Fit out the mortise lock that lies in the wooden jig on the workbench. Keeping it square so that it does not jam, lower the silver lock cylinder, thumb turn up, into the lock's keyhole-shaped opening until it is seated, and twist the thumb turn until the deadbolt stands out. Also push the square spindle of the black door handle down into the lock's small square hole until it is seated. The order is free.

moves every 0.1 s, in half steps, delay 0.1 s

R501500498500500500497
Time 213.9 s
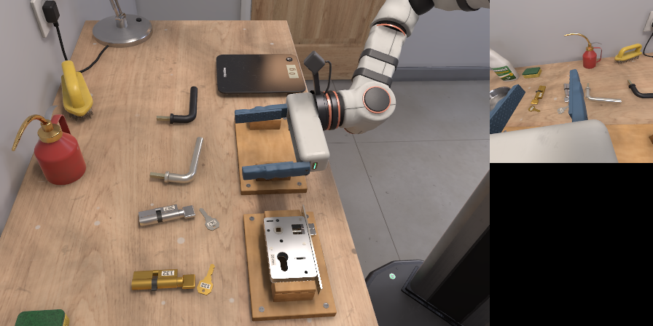C547 R499605372401507489488484598096e581577433

R495508496502500494500
R487520496502502486492
R470544497504502472500
R449570495505500456495
R433592492502496444500
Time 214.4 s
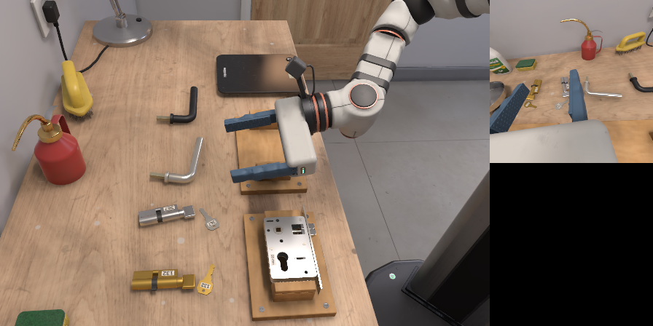C547 R494612372403523490486483598082e582581432

R424608487499492437500
R431602481495488442500
R446582479491488455500
R465556485490490472500
R482530490492494485500
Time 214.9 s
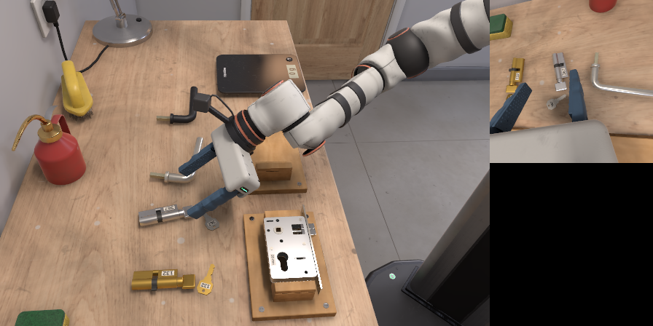C547 R476637368425564481473496596081e578596411

R494512498
hold
hold
hold
hold
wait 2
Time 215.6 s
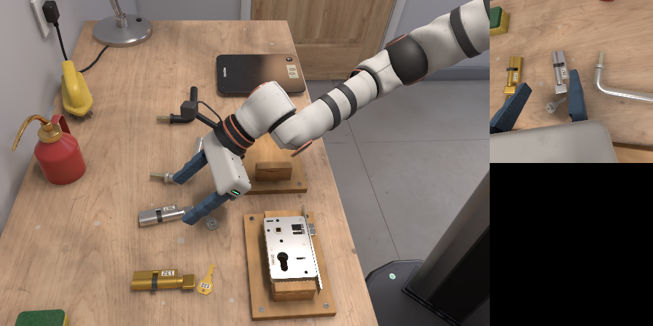C547 R474640367429567479471500596081e576597406

hold
R504496499
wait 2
R501502498500500500488
R497508495
R492516491500498500472
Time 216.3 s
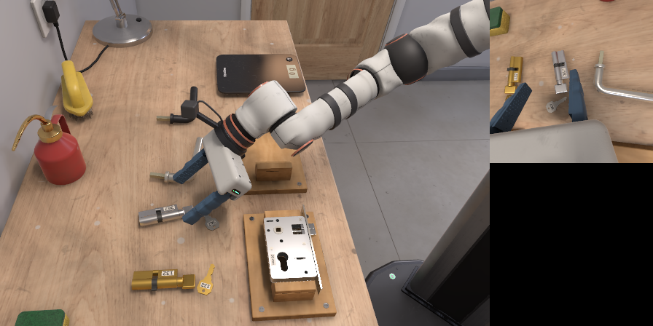C547 R474640367429567479471500596078e576597406

R487526488
R486534485501498498494
R488530486
R493524489
R497516495
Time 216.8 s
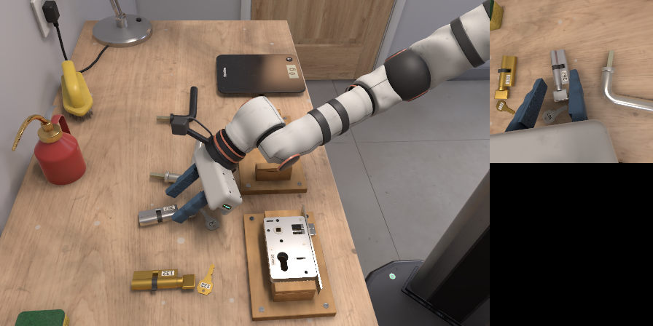C547 R470648364430567478470500595048e574598395

R499510498499500502460
R501504496499500502460
R504500495500500500466
hold
hold
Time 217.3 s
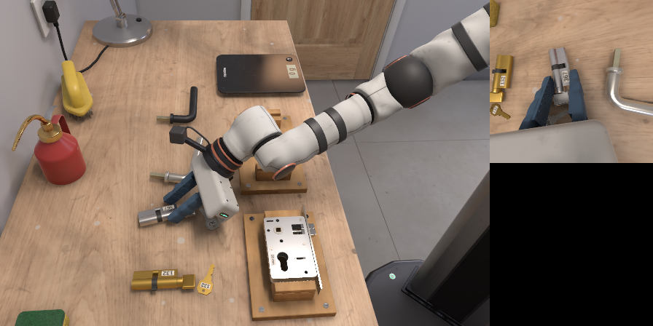C547 R469650363429567478470500595032e573598391

hold
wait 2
R502492499
R502484499
R506470495496504499500
R511462493492510498500
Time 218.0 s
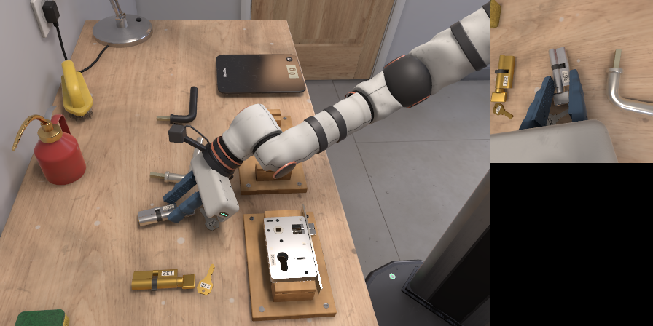C547 R470649363430568478470500595032e573598392

R519454485485518495500
R527454475477528493500
R535460467468540490500
R543464461457550489500
R546468458453554490500
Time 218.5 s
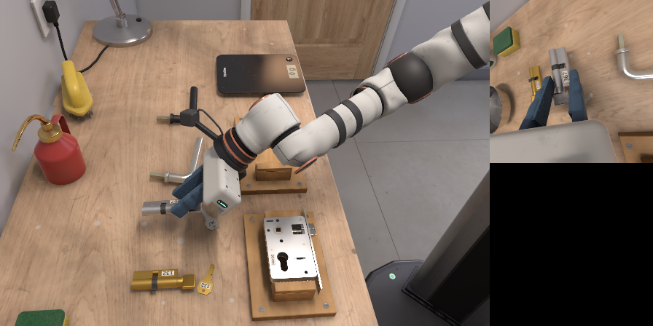C547 R476638357429569482498523597032e575600396

R546472460453554490500
R545474464450554491500
R544472465450554493500
R544472467450552493500
R542474467450550493500
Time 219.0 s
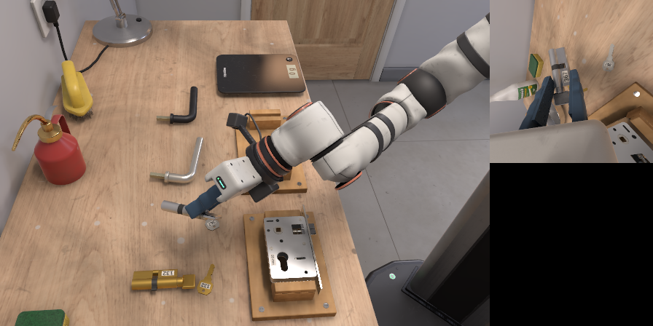C547 R488631347428568487546561565032e582605393

R541476469448550492500
R541474469446552492500
R543474469446552492500
R543474469446552492500
R542476471444552491500
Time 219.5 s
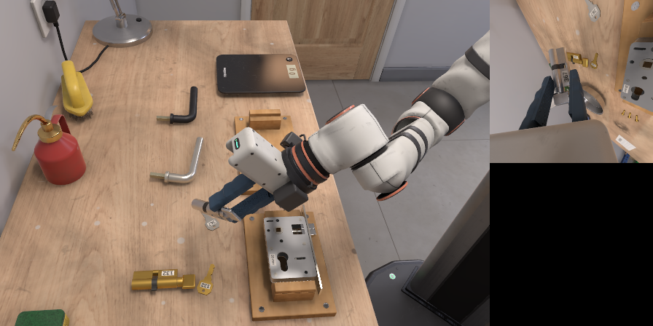C547 R499624338427568488568573500032e588609385

R540478471445550489500
R540480472447548490500
R540480472449548489500
R539482474450546487500
R539484474450546487500
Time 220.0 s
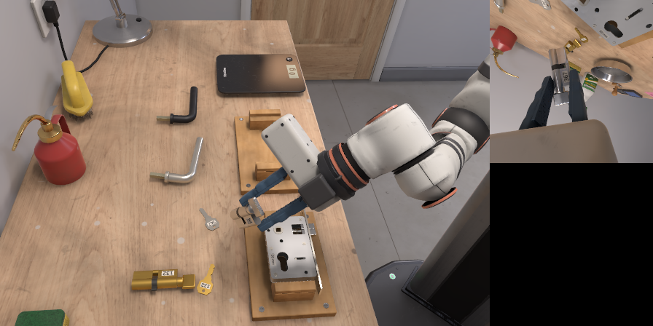C547 R510618331429569488559549436032e595611376

R539490474450546485500
R537494476453544483500
R534502479460538486500
R529508482468532488500
R521516487478522491500
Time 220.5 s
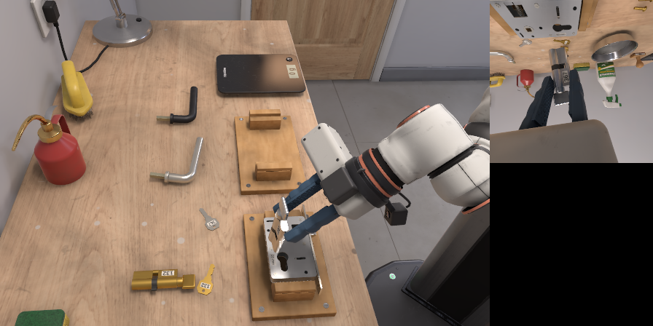C547 R519618325433573486529508405032e602611368

R512518493487512494500
R507516496
R504512499
hold
hold
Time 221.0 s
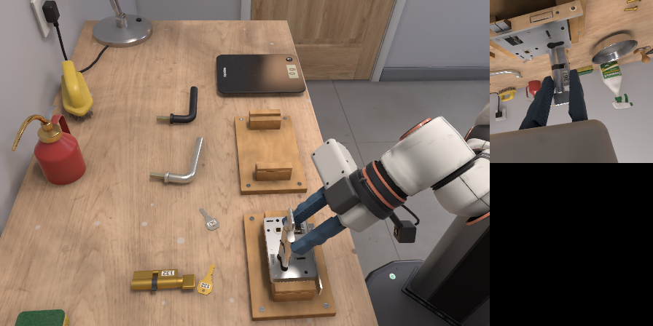C547 R521622324435574485521499402032e606612367

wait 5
R502500499
R502502499499502502500
R502504499
R502506499499500502500
R502506499
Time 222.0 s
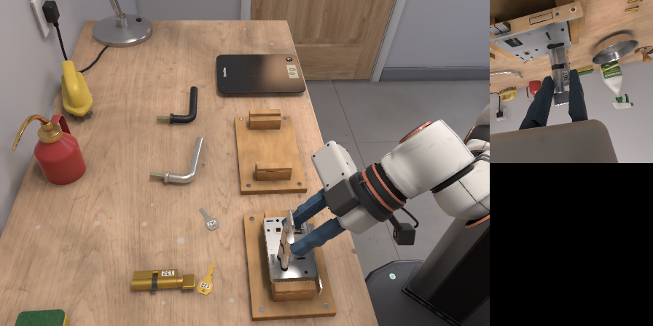C547 R521623324434574485520499402032e606612367

R502506501499500502500
R502506501
R502504499
R504502499
R504500501
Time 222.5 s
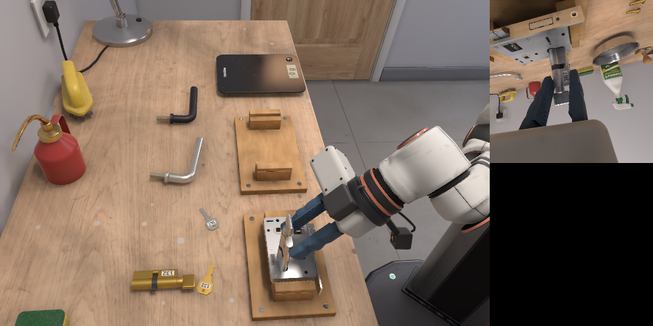C547 R521625324434573485521498402032e607612368

hold
R504500501
R504500501
R504500501
R504500501
R504502501
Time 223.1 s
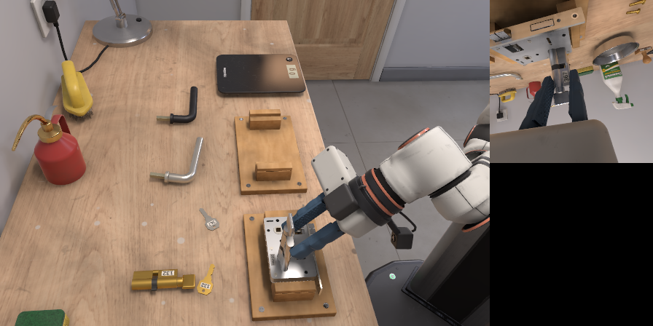C547 R522625324433573485521498402032e607612369

hold
R502498501
R502500499500500500500
R502504499
R501506498501500498500
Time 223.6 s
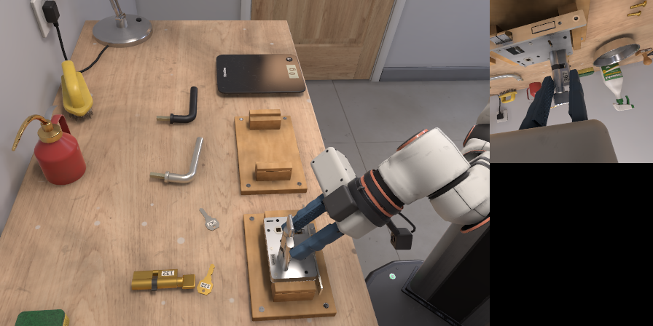C547 R522626324434573485521498402032e607613369

R501508498
R502508499
R502508499
R502508499
R502508499
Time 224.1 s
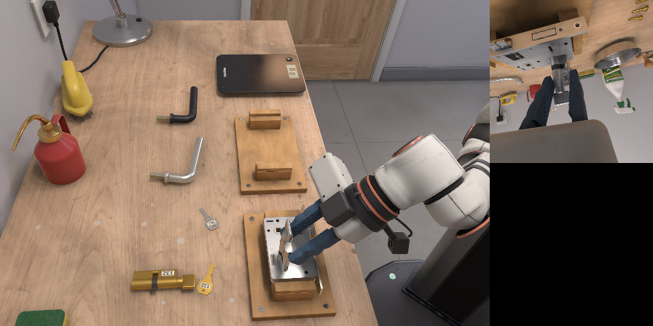C547 R521629324435574485521498402032e607613369

R502508501
R502510501
R502510501
R502508501
R502508499
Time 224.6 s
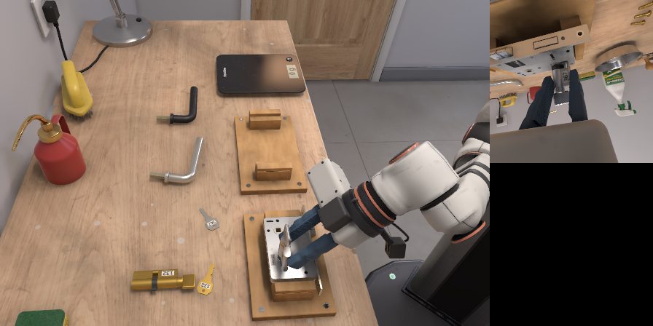C547 R521632324435574485521498402032e608613370

R504508499501500502500
R504508499
R502508499
R502508501
R502508501
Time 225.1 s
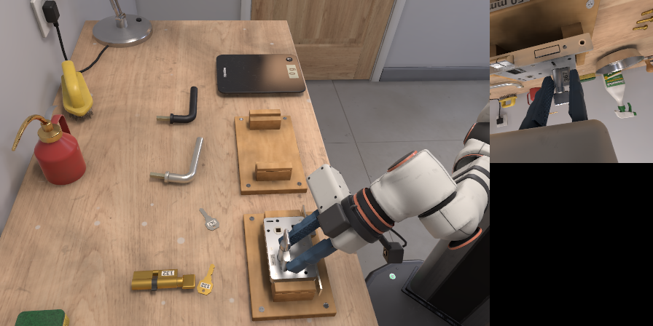C547 R521635324434574485521499402032e608613371

R502506501
hold
hold
hold
R501500498500500500500
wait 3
R502498499
hold
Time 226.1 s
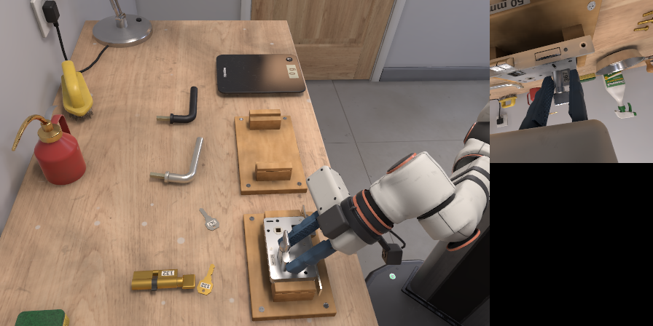C547 R521635324434573485521499402032e609613371

hold
hold
R502500499500500500516
hold
hold
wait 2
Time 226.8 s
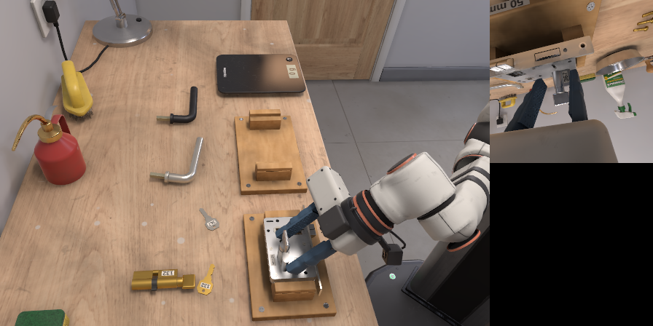C547 R521635324434573485521499402048e609613371

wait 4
R502492499
R503482497
R503470497
R501456498501498502500
R492442506504494507500
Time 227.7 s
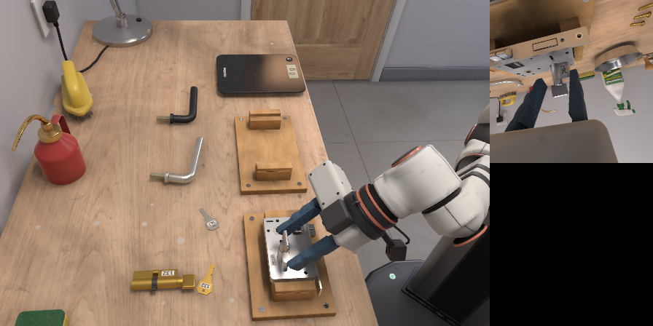C547 R521631324434573485521499402048e608613370

R483434516511488512505
R470432530523480520500
R459438544534472525509
R452454554544464526500
R450468560555460525505
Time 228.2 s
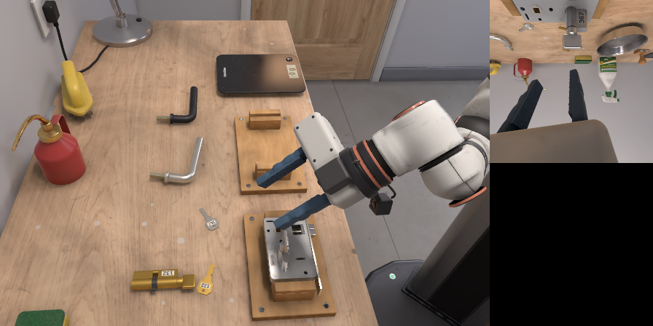C547 R513614331425565486537524410057e601612373

R452482561560460523500
R457496558561462519504
R460504557563464513500
R461510557564464509504
R461514557565464505500
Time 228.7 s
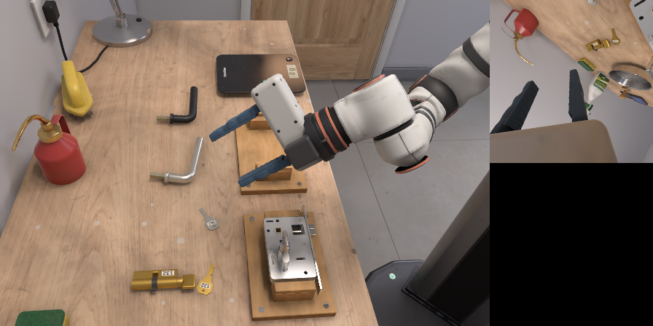C547 R500612348419558492556571458070e588608394

R463518560564464503504
R464520562565464501500
R464520564565462499504
R463524566564460495500
R461526572564460490500
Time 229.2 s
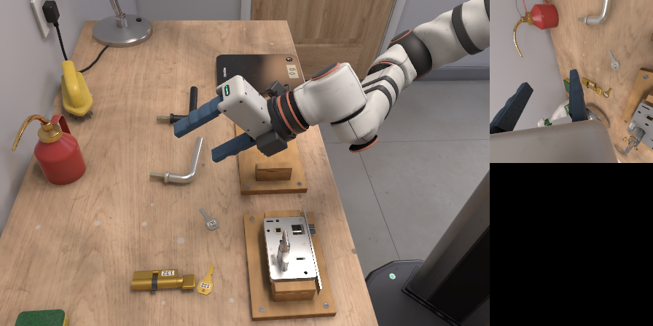C547 R489618365421561500558576528078e580597411

R462526576562458488500
R461528580560456487500
R461530586557454486500
R460530595553454485500
R463528601548452486500
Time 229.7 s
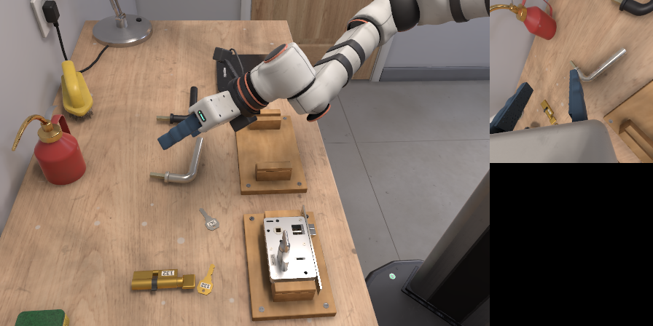C547 R478626388428569505541536584078e572580424

R465526606541454488500
R469520608531458495500
R473516607523462501500
R481510597517470507500
R488506580512478510500
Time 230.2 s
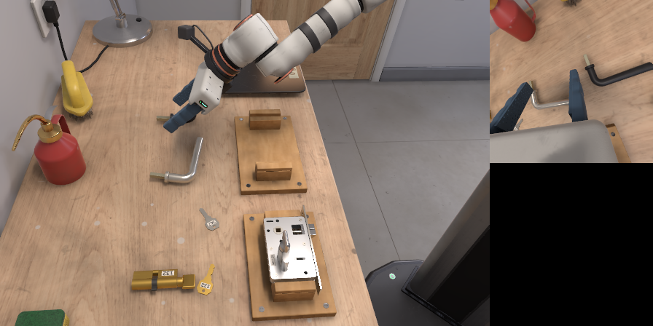C547 R468633417430572500504505600078e569567428

R493502556508486509500
R498500533504492507500
R502498513
hold
hold
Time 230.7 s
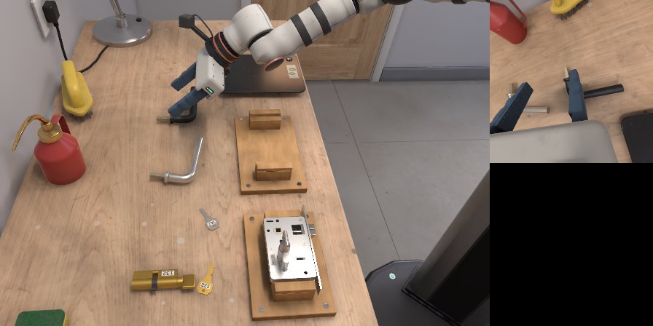C547 R466634429426567496494500600078e570570428

hold
hold
hold
R505504497
R505518497e502522499
R506530495e501532502
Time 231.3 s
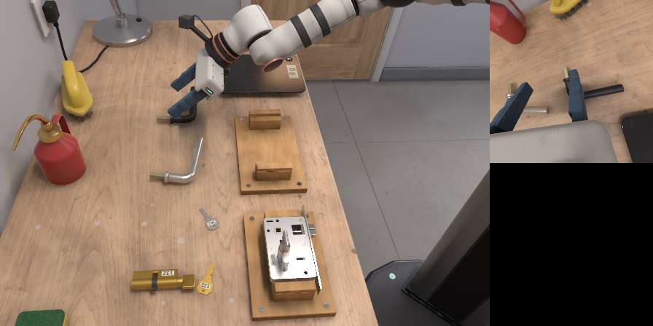C547 R466634429426567496495500600078e570571427

R503534497e499536502
R504526499e500528500
R505510497e500514500
hold
hold
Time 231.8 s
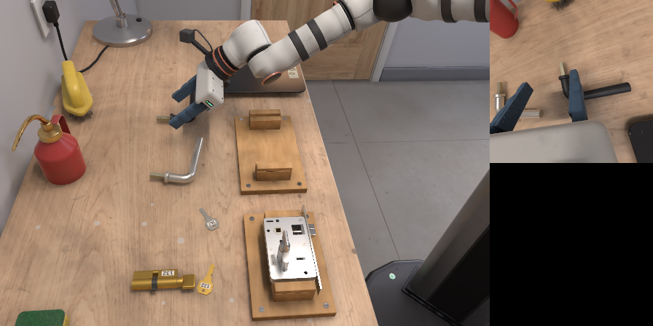C547 R466641429426567496495500600078e570578427

hold
hold
R507504496500500500485
R509512492499500502460
R509522490499500502460
R510528488502500501463
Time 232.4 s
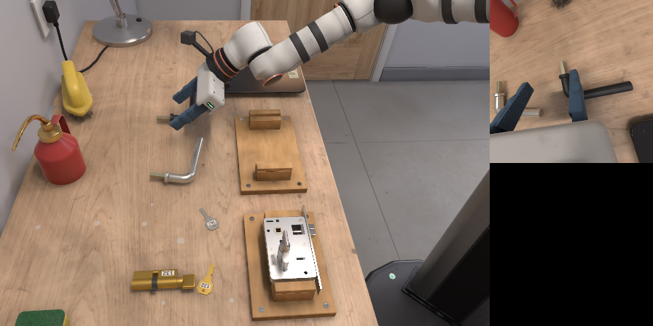C547 R466643428426567496495500600070e571579427

R507526490
R502520492500500500500
R502514492
R504510495500500500467
R506504495
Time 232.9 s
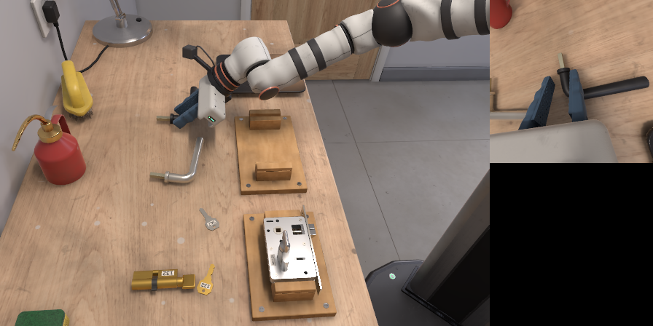C547 R467650426426567496494500600033e572588423

R504498493
hold
hold
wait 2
R505498497
R506498495
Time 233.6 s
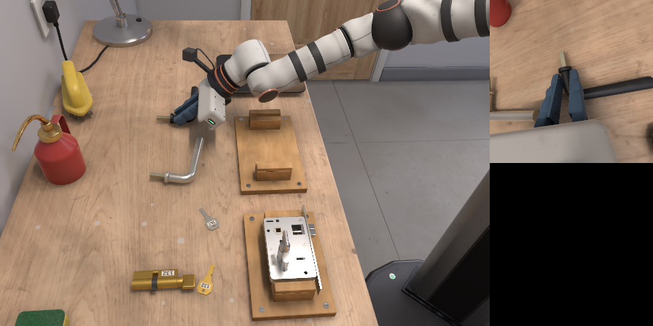C547 R467650426426567496495500600017e572589422

hold
R506498495
hold
hold
R503496497
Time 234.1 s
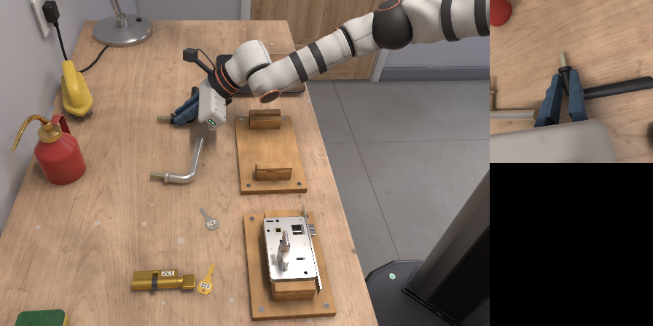C547 R467650425426567496494500600017e572588422

R503488497e499492498
R503474497e499478498
R505458497e499462502
R507444498e501450511
R507446498e500450508
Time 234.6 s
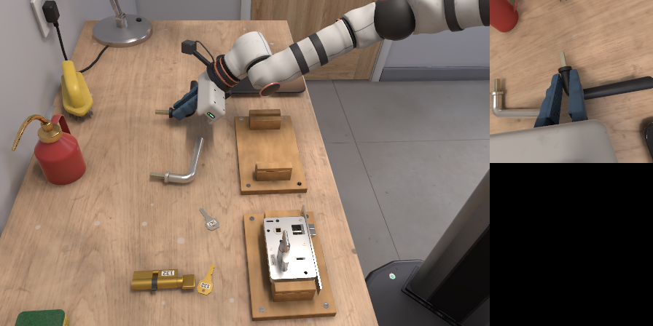C547 R467644425426567496495500600017e572584423

R507454498e499458502
R504456499e500460500
R505460497e499464498
R505458497e499464498
R505458497e499464496
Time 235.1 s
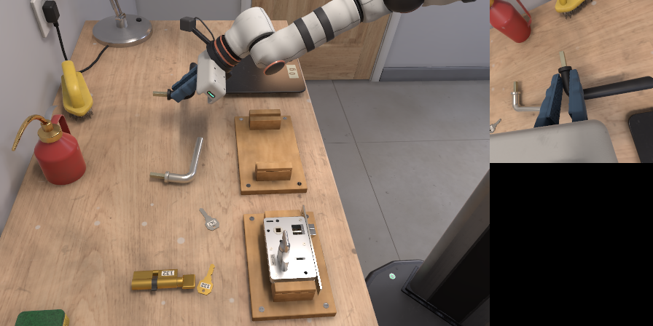C547 R467632425426567496495500600017e572571424

R505468497e500472487
R505484497e498490487
hold
hold
hold
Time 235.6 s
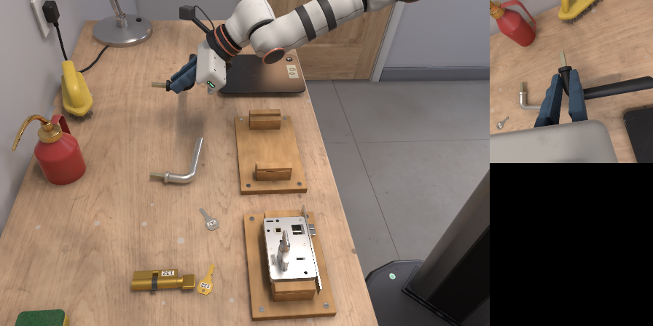C547 R467627425426567496495500600017e572566422

hold
R511496485493504496500
R516498469484508491500
R523498444472516481500
R531498420461524471500
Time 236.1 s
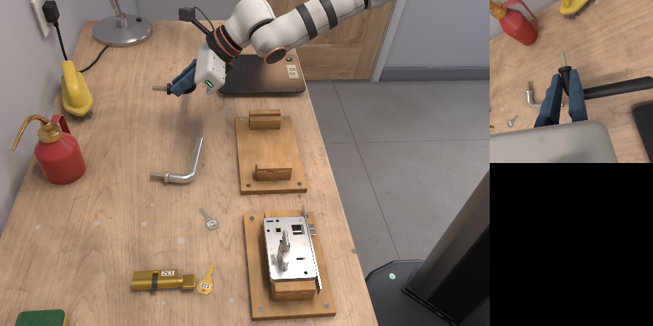C547 R468628421429570493500509600017e572565423

R544496396451532462500
R555494381443538455500
R563490375440540450500
R570484375443542447500
R577480379448540444500
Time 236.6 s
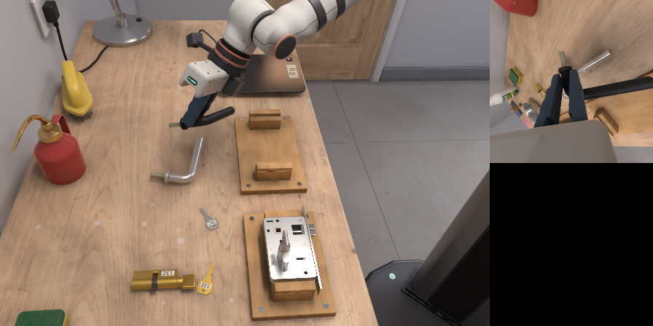C547 R481627392455585474543547577017e569558424

R580476382451538443500
R585476388452536444500
R588474391457534443500
R592476399461532442500
R593482403465530443500
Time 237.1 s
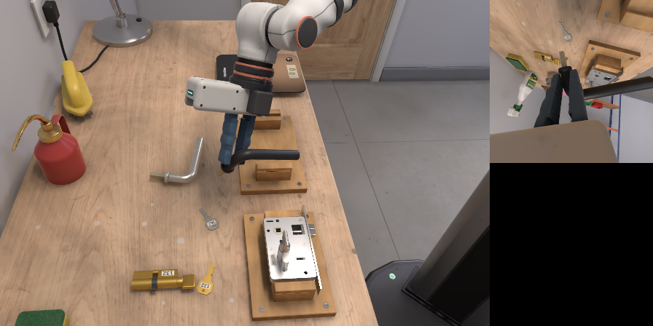C547 R502621361487583447587536534017e567555424

R582492418470528449500
R569500433476524457500
R550510455482516469500
R529516473489510480500
R514514488
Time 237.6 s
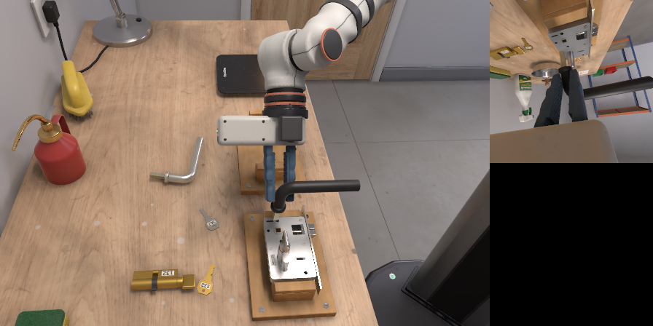C547 R520622343504571430599504509017e569561423

R506510495499502498500
hold
hold
R502500501
hold
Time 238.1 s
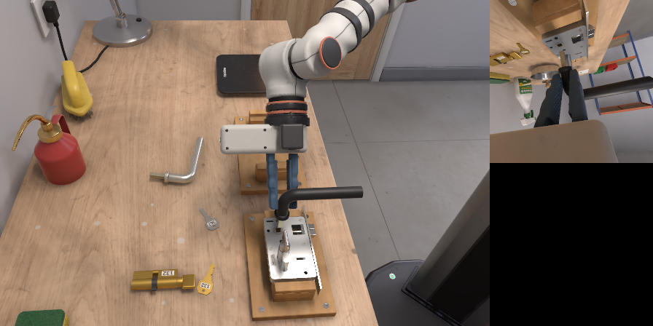C547 R521624343505570429600501508017e571565421

R502498499
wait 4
R502498501
R501498502
hold
hold
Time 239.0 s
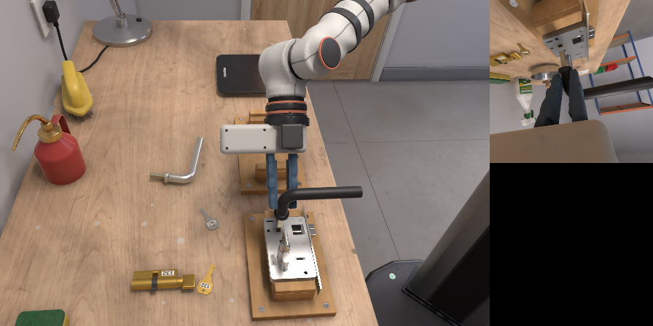C547 R521624343505570429600501508017e571565421

hold
R502500499498500501500
R502504499
R502506501497500503500
R502506501497502503500
R504506501495502503500
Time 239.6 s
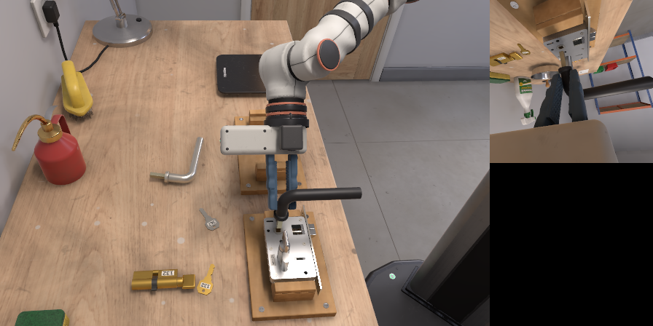C547 R521625343504569428600503508017e571565422

R504506501495500503500
R502506501
R502506499499500502500
hold
R504500499
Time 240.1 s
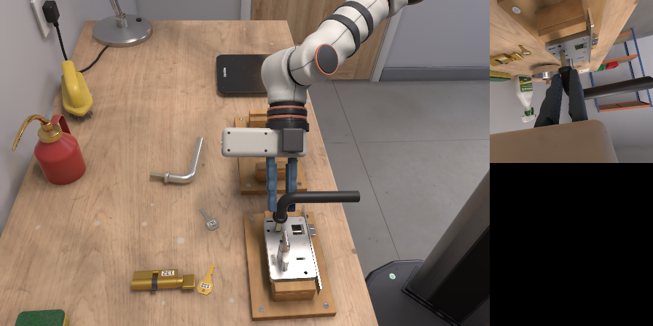C547 R521627343502567426600505507017e572566422

R504500501
R504500501
R504500501
R504500501
R504500501
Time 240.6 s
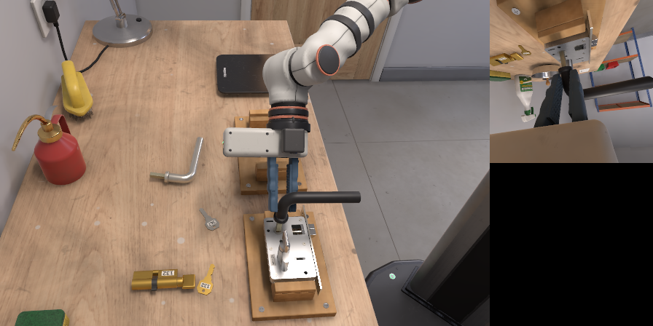C547 R521628344502567426600506507017e572566422

R506500502
R506502502
R504502501503500497500
R502504501
R501506498506500495500
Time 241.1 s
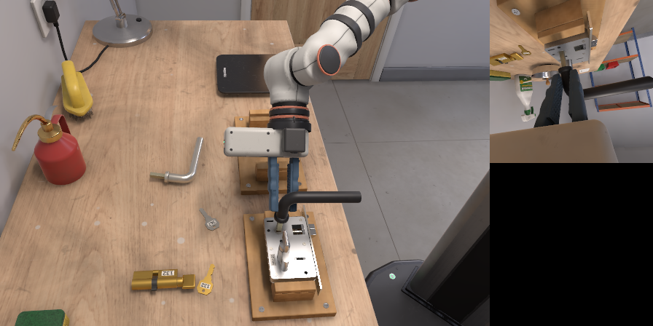C547 R521628344501567426600506507017e572566423

R501510498506500495500
R501514496506500495500
R501500498500500500500
R501500498502500499500
R499500498503500497500
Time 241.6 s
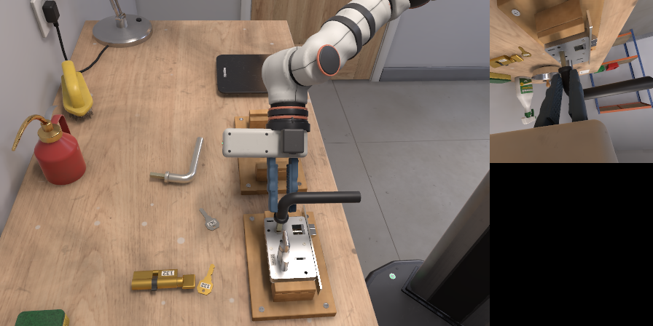C547 R521628344502568427600504507017e572567421

hold
hold
hold
R501496496503500497500
R501490496
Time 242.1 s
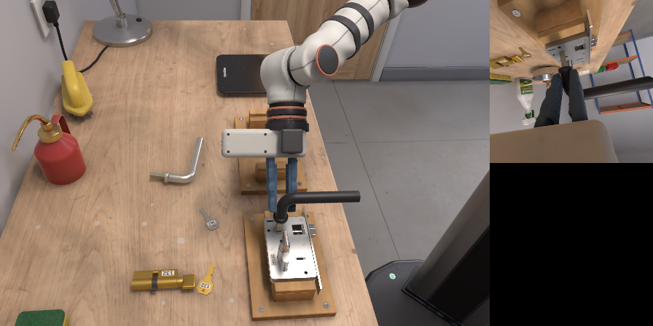C547 R521628344503569427600503507017e572567421

R501486496
R504486499
hold
hold
hold
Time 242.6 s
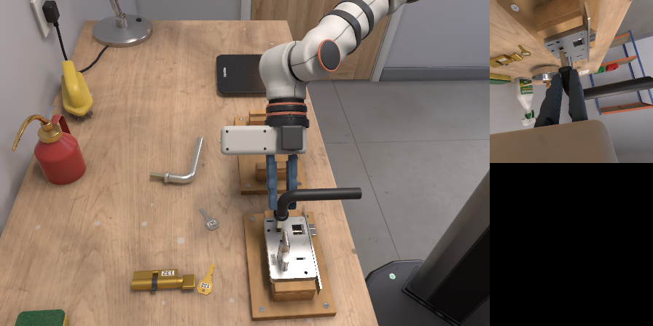C547 R521625343504570429600501507017e571565422

hold
hold
R502498499499500502500
R502502499497500503500
R502506499494502505500
R502508499494502505500
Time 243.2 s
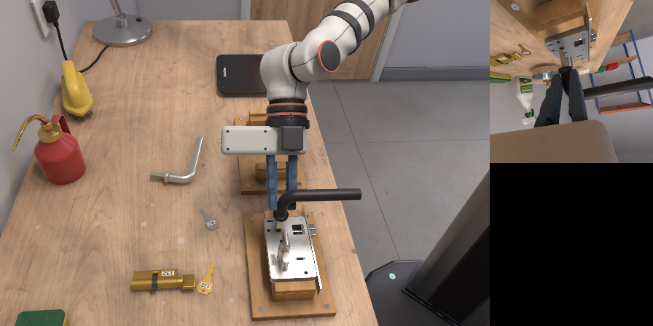C547 R521626343503569427600503507017e571566422

R502506499497500503500
R503504497498500501500
R502504499
R504502501
hold
